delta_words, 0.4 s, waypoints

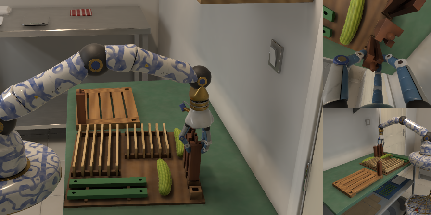R 145 794 1356, 6 100 1, 100 -6 7, 26, tips 0 -35 148, 11 9 148, -10 9 148. Base. Camera 956, 1 43 90, 100 -2 0

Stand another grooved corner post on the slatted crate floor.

R left 31 up 156 ccw 1 close 15t500524491i495484494m505484494
